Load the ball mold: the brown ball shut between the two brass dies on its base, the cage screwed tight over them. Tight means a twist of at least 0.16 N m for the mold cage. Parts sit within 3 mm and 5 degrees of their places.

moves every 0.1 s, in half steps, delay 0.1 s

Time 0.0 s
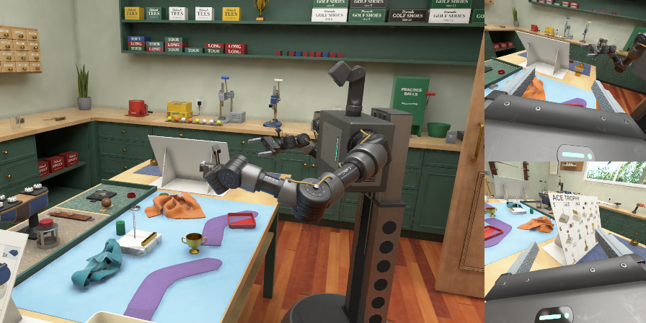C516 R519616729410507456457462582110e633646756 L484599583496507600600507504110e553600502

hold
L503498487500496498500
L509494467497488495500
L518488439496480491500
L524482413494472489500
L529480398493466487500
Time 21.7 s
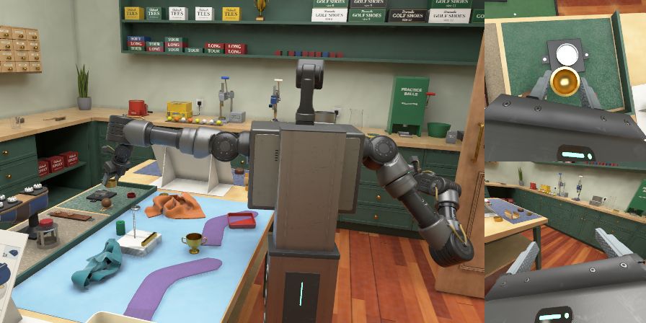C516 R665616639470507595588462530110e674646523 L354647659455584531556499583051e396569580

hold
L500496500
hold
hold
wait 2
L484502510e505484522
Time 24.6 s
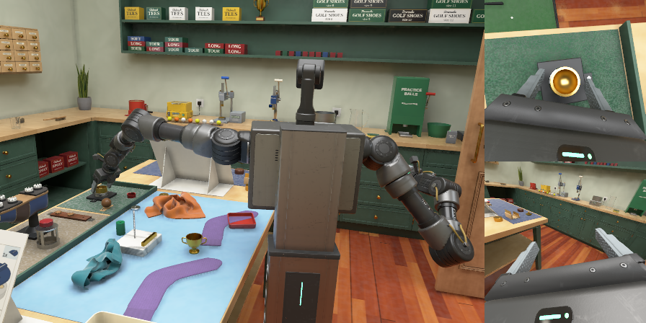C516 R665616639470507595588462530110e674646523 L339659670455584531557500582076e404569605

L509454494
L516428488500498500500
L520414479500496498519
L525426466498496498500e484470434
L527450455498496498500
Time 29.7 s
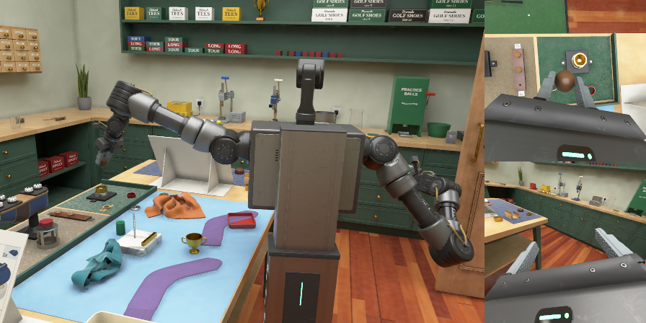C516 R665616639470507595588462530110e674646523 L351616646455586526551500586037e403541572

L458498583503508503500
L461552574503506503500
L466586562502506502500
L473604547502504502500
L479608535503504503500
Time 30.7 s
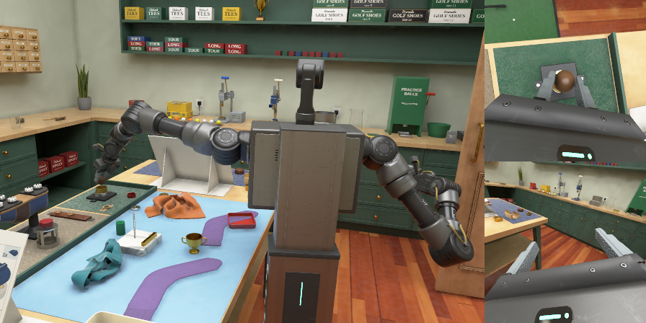C516 R665616639470507595588462530110e674646523 L339649670455584531557500582037e405561604

L502530498
L502516500
L500506500
hold
hold
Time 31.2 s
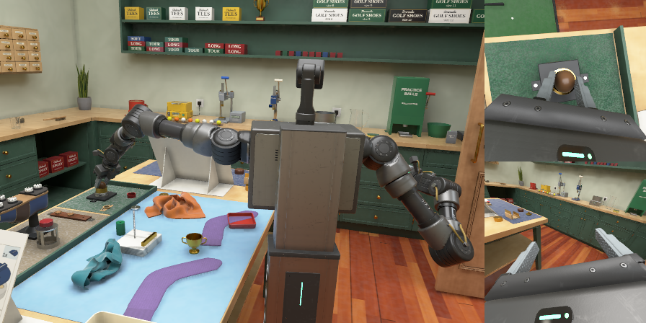C516 R665616639470507595588462530110e674646523 L339654670455584531557500582037e405565605

hold
L502500500500500500529
hold
L500500500
hold
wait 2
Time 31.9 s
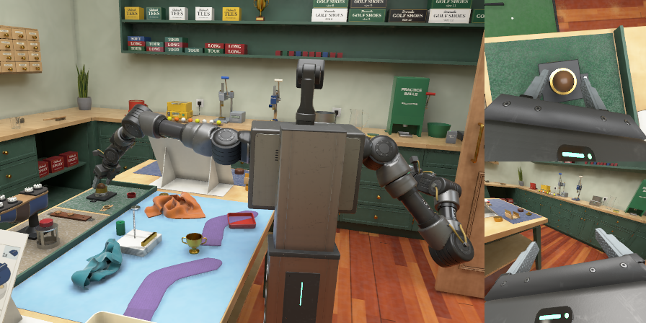C516 R665616639470507595588462530110e674646523 L339654670455584531557500582066e405565605

hold
hold
L503480497500502500500
L507456494
L516428490500504500500
L527416484500506500500
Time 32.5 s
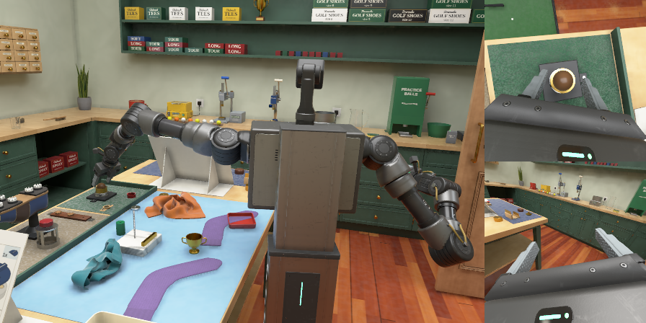C516 R665616639470507595588462530110e674646523 L340648669455584532558500582066e404559601

L548426475500508500500e493442436
L566450465498510500500e496444433
L579474459498510500500e494460426
L587490455498512498500e494470426
L577502459500510498500
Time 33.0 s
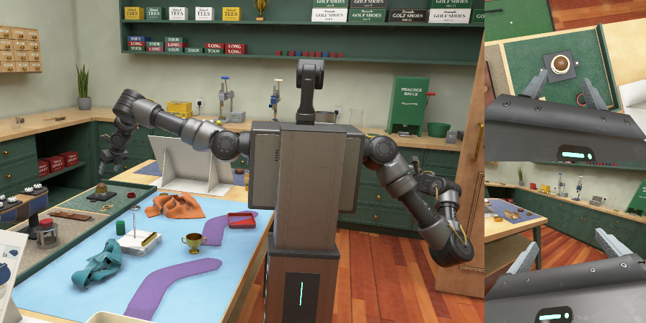C516 R665616639470507595588462530110e674646523 L353634663457583535564500577066e402548586

L561502469500508498500
L537504482
L515502493
hold
hold
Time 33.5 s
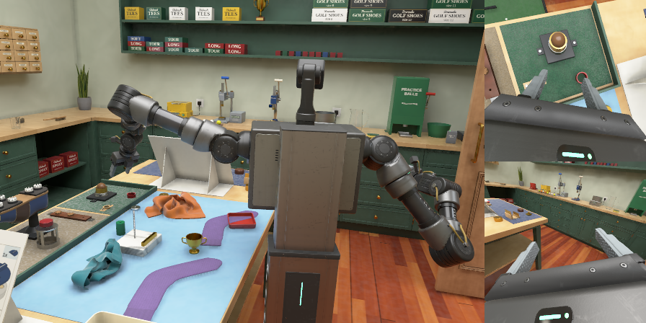C516 R665616639470507595588462530110e674646523 L366635656460584537568500573066e402544577

hold
Le497506497
Le489526486
Le483546477
Le481558477
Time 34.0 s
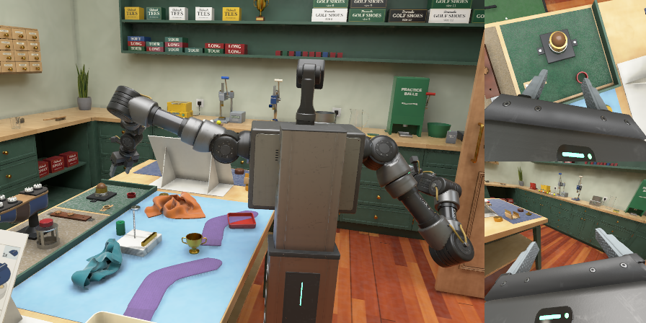C516 R665616639470507595588462530110e674646523 L366634656460584537568500573066e401546576

Le484554481
Le486552484
Le489550488
Le492544491
Le493542495
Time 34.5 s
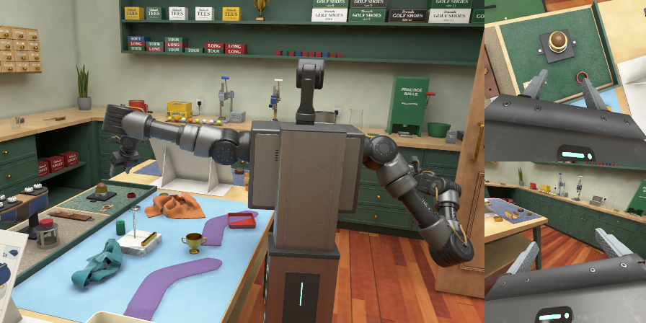C516 R665616639470507595588462530110e674646523 L366635656461584537568500573066e396562570

Le495534495
Le496526501
Le497526497
hold
Le498520498
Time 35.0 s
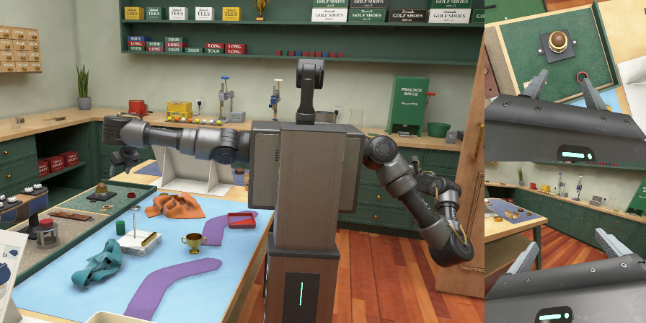C516 R665616639470507595588462530110e674646523 L366635656460584537568500573066e395569570

L500500500
Le498518500
hold
Le498514498
hold
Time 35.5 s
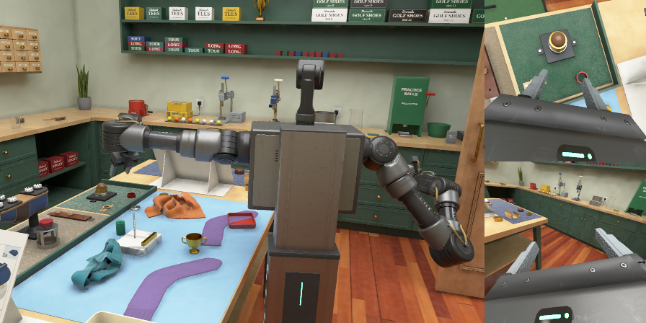C516 R665616639470507595588462530110e674646523 L366635656460584537568500573066e395573570

Re498500500 Le500514500
hold
Re498498500 Le500512502
hold
Le498510500
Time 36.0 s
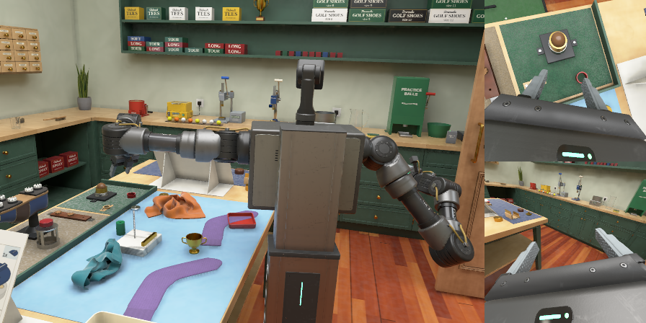C516 R665616639470507595588462530110e674646523 L366635656460584537568500573066e395576570

hold
Re500502502 Le500512500
hold
hold
hold
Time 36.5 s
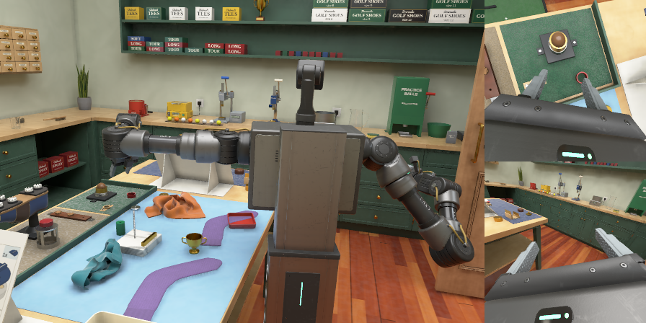C516 R665616639470507595588462530110e674646523 L366634656460584537568500573066e395578570

hold
L517498515500504500500
L539498531500508500500
L563500548500512500500
L584500558498516500500
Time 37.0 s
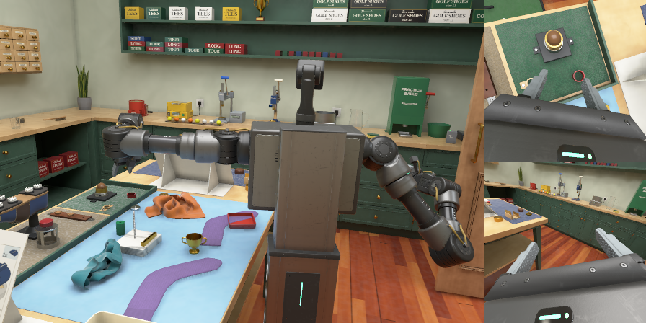C516 R665616639470507595588462530110e674646523 L370634658461584538570500572066e395578572

L598500557498518500500
L605502551500516500500e508490558
Re496496499 L609504540500516500500e509486553
L613504529500516498500e511486553
L614506517500514498500
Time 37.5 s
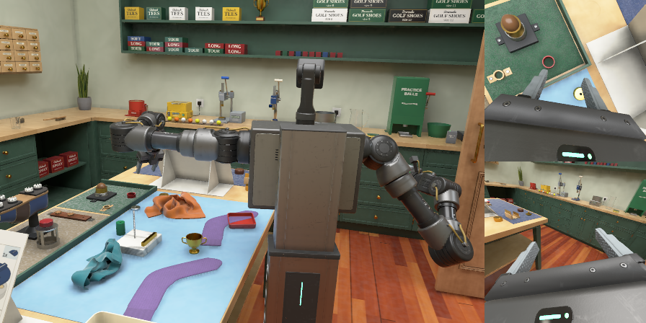C516 R665616639470507595588462530110e673646523 L395635672467584543579501561066e397575586

L616506506500512500500
Re502500500 L618508495498512500500e518482555
L617508491498512498500e524468562
L614506488500512498500e531458567
L616508488500512498500e541448577
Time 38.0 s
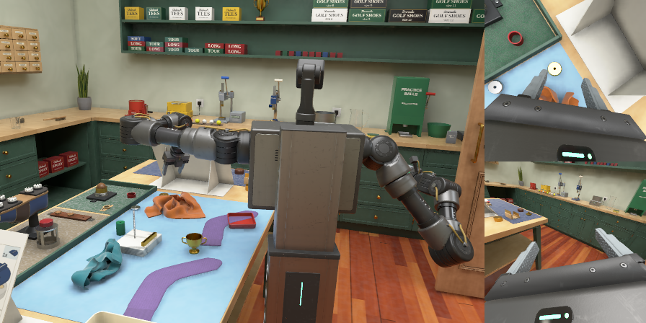C516 R665616639470507595588462530110e674646523 L428637672473584546586500550066e403569604

L617508485498510498500e556440592
L616508488498510498500e575430601
L616508490498512500500e596418606
L617506491498512500500e617416606
L617506493498512498500e631430599
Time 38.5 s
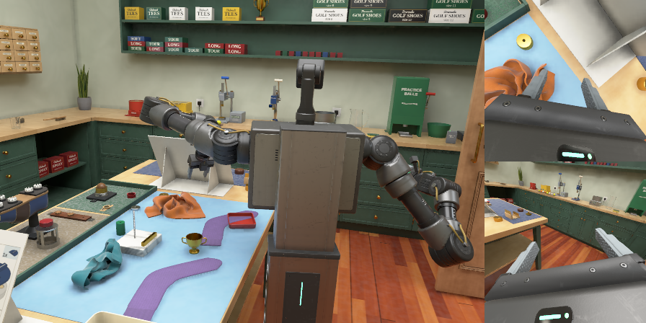C516 R665616639471507595588462530110e674646523 L458639669477584548591501541066e425550630

L618506499498510498500e638448589
L618506506498510498500e645454575
L615504512500512498540e637466559
L613502523500512498540e620482544
L611502534498512498540e599494532
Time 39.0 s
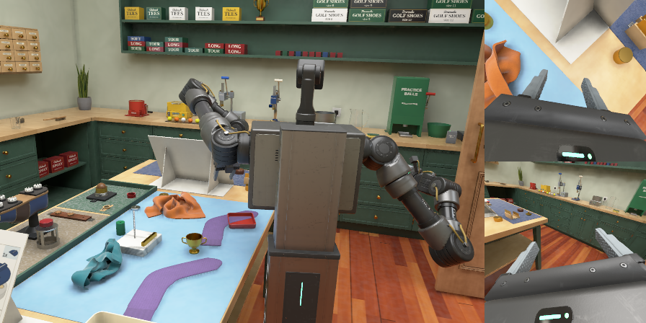C516 R665616639471507595588462530110e674646523 L489640670483585550595500532073e462540648

L601498550498512500530e572504523
L590496567500512500500e551510518
L570494587500510498500e527516513
L548494600500510498500e508518509
L529506608500508498500e501530512
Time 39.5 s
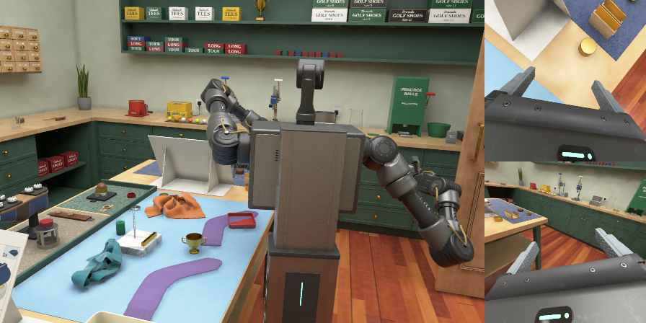C516 R665616639470507595588462530110e674646523 L512639686487586550597501523110e474542653

L518528603502508498500e504544518
L510558586502508500500
L505580560502508500500e499580523
L499580533e490584519
L495564515502504500500e490566512
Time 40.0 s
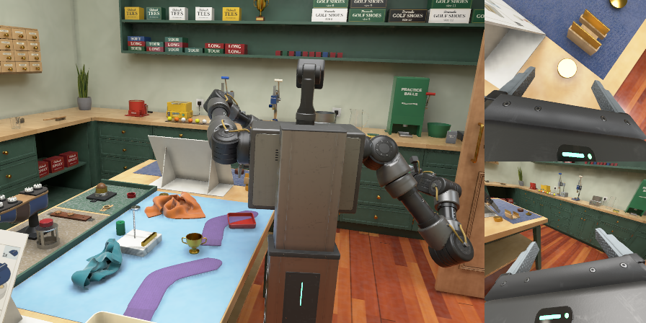C516 R665616639470507595588462530110e674646523 L517650707491586550599501517110e476554657

L495536505
hold
L498500498
hold
hold
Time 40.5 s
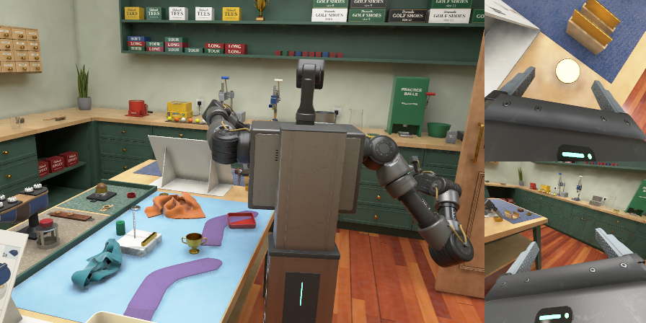C516 R665616639470507595588462530110e674646523 L517659709492586551599500515110e475563658

hold
hold
hold
L500512510500500500466
L500524520
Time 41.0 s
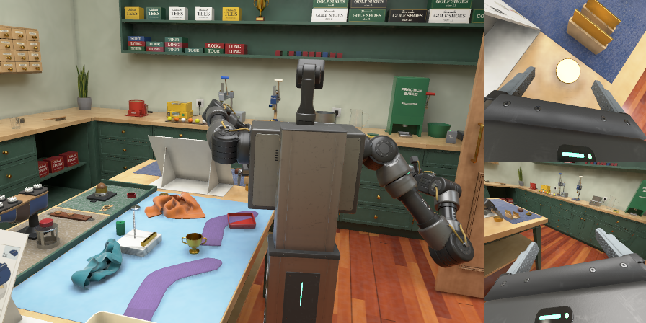C516 R665616639470507595588462530110e674646523 L517659709492586551599500515110e475564659

L501532524
L501528522
L501518514
hold
hold
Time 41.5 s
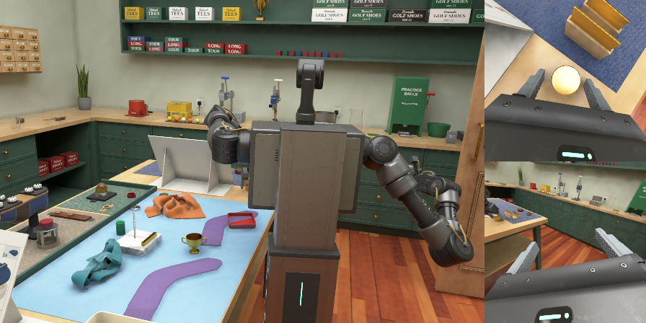C516 R665616639470507595588462530110e674646523 L517665714492586551599500515076e477569659

L500500500500500500467
L500500500
hold
hold
hold
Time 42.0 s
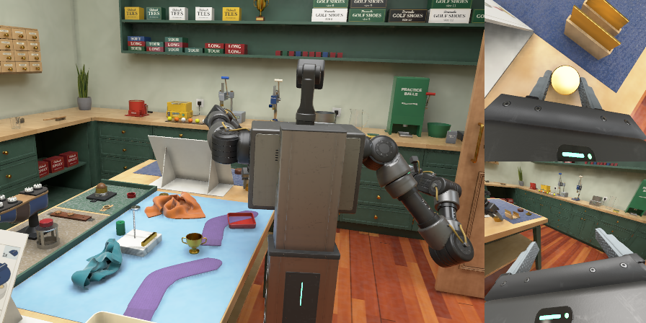C516 R665616639470507595588462530110e674646523 L517665714492586551599501515051e477569660

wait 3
L500476500
L500452498500498500500
L497420495500494500500
L494404481500490500500
L488404455500486500500e488426482
